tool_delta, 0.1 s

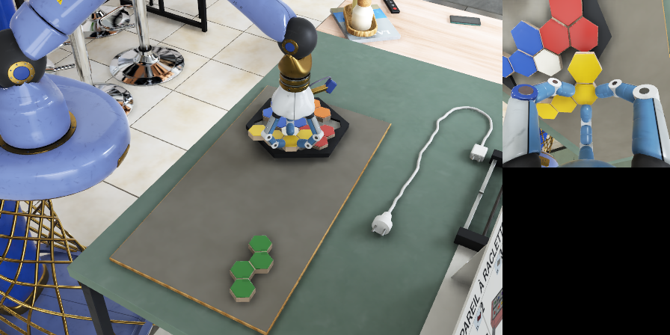R 88 803 950, 0 100 0, -1 0 -100, 32, tips 0 -27 133, 20 11 132, -20 11 133. Base. Camera 864, 0 68 73, 100 0 0

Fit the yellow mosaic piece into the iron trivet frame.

R490477500501499530485t500513492i483491489m518490487 B500500500
